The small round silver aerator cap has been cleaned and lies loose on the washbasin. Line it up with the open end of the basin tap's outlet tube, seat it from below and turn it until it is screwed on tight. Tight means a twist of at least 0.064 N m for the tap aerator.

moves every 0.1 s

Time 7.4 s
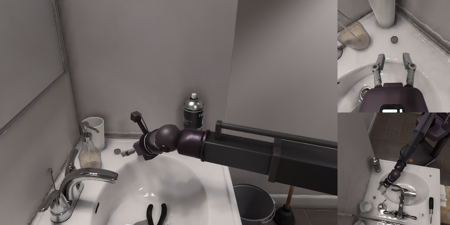C528 R469630434437557553565500576040e522603399

hold
R492502508499500499500
R483504517499500498500
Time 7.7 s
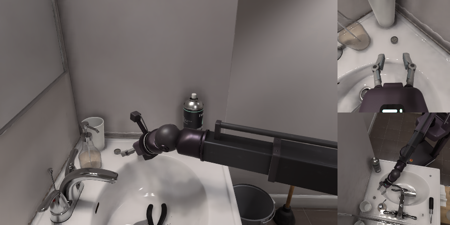C528 R468630435438557553565500576040e521602400

R477506522498500497500
R477508522496500495500
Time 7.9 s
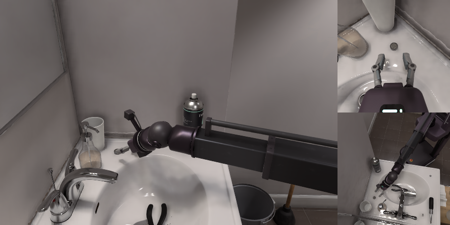C528 R464631439438559553565500576040e515603405

R482508517496500495500
R488507511496500496500
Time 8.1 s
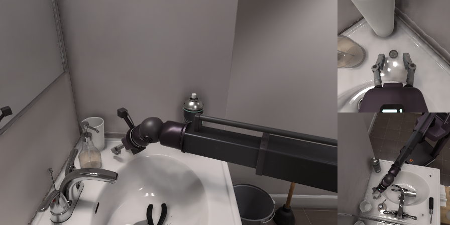C528 R459634444441563550565500576040e509603409

R495504504
hold
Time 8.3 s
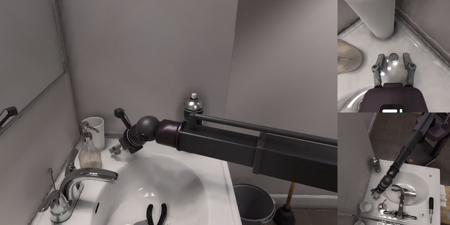C528 R457635445442565549565500576040e507603411

hold
hold
R499503501498500498500
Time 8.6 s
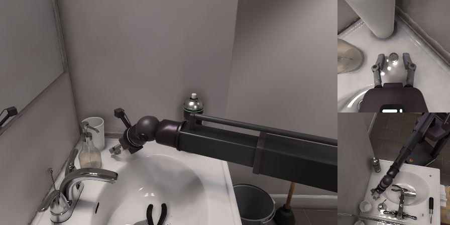C528 R457635445442565549565500576040e508603411

R499506501497500496500
R499506501497500495500
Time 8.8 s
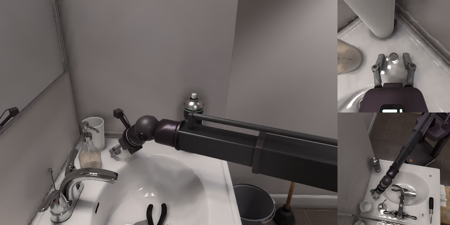C528 R457636445444568548565500576040e506603412

R499505501497500496500
hold
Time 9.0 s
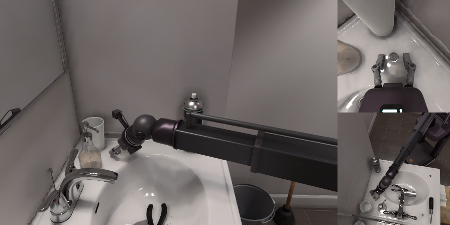C528 R457637446447571546565500576040e505602413

R500501500
hold
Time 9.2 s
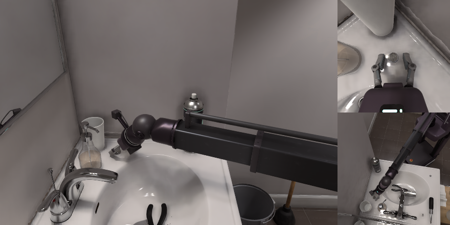C528 R457637446447571546565500576040e505602413

R501500500500500500460
hold
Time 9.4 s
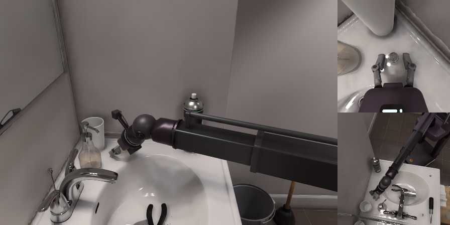C528 R457637446447571546565500576038e505602413

R500500500
hold
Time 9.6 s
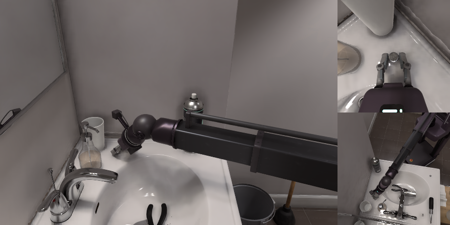C528 R457637446447571546565500576023e505602413

hold
hold
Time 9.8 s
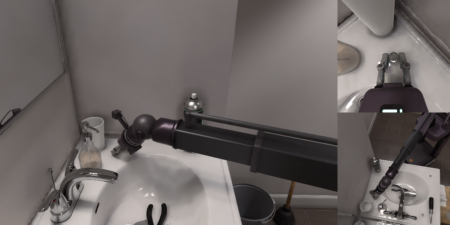C528 R457637446447571546565500576022e505602413

hold
hold
R501494500501503506500
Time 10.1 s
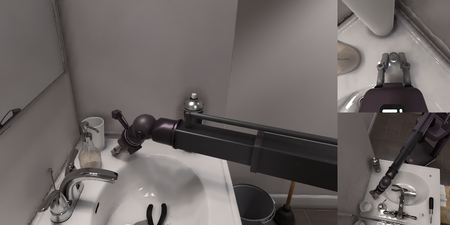C528 R457637446447571546565500576022e505602413

R502488500500507513500
R503487500493516520500
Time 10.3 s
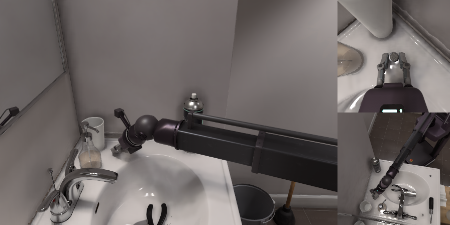C528 R457635446443566548568506573022e507602412

R504489500484524525500
R504494500477527526500
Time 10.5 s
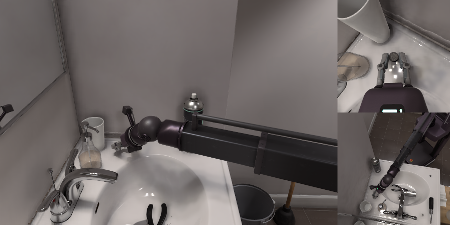C528 R458633446440561551577527558022e510603410

R505497501474527525500
R505499501472528524500
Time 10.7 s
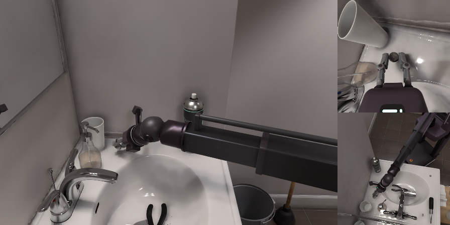C528 R459632446439560552579550535022e511603410

R504500500472528524500
R504500500472528523500
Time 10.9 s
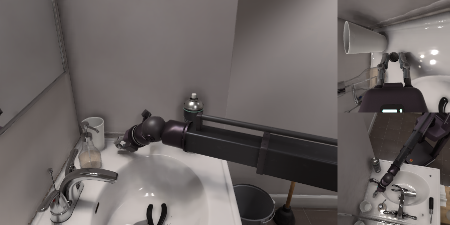C528 R460632446439560552573569506022e512603410

R504500500471528523500
R504500500471528524500
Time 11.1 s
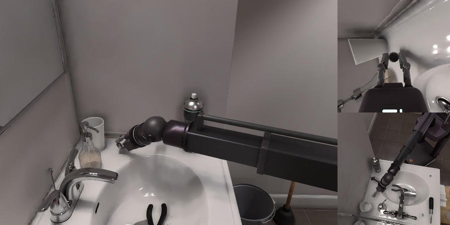C528 R461632446439560552558578476022e513603410

R504500499472528524500
R504501499472529524500
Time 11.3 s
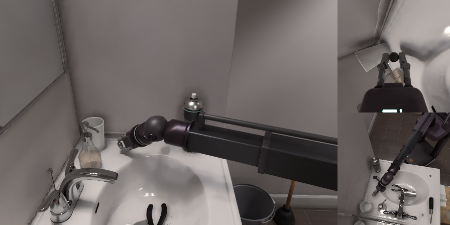C528 R462632445439561552536579450022e514602410

R504501499472529523500
R503501499472528523500
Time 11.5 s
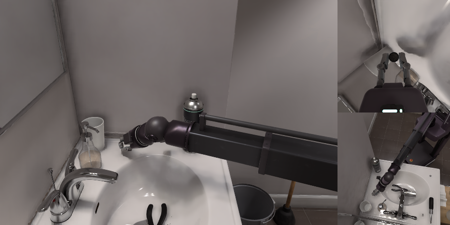C528 R463632445440561552509570429022e514603410

R503500498472528524500
R503501498471528524500
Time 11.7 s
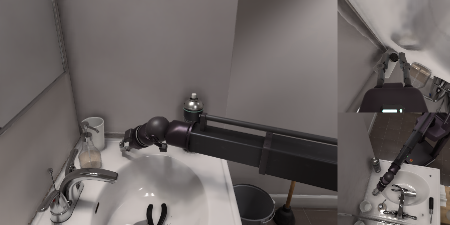C528 R463632445440561552482553417022e515603409

R503502498471528522500
R502507499472528517500
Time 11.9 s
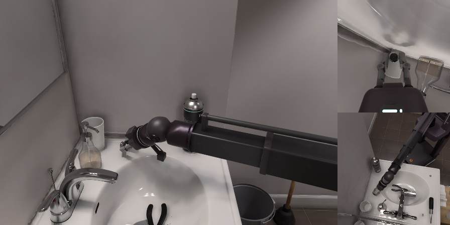C528 R464633444440562551457529414022e515603409

R501511499473525512500
R500511500480516505500
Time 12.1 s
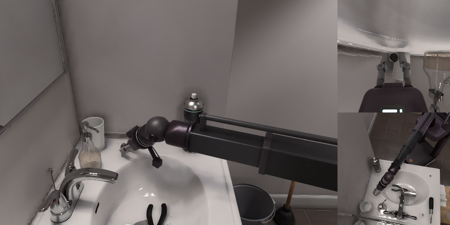C528 R464635444444567549439507421022e514603410

R501508500490506500500
R500504500497501498500
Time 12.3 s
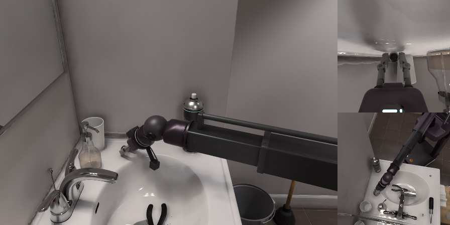C528 R464637444446570546435500424022e513603411

hold
hold
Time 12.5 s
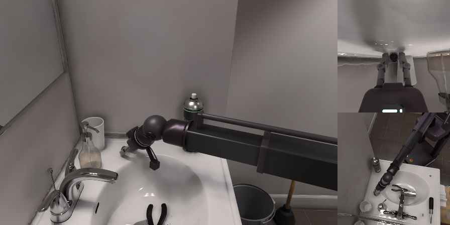C528 R464637444447571546435500424022e512603411

R500502500499500499500
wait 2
R500503500499500499511
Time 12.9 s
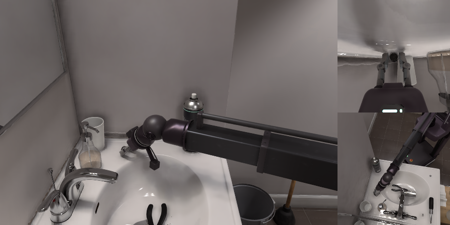C528 R464637444447571546435500424022e512603412

hold
hold
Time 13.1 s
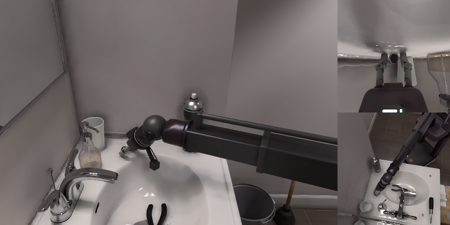C528 R464638444447572545435500424032e512603412

hold
hold
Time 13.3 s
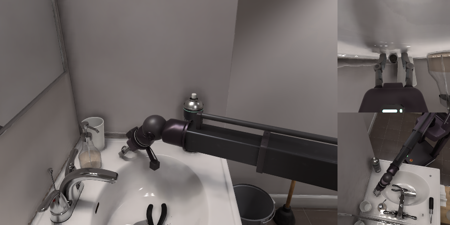C528 R464638444448572545435500424033e512603412

hold
hold
R500496500e500496500
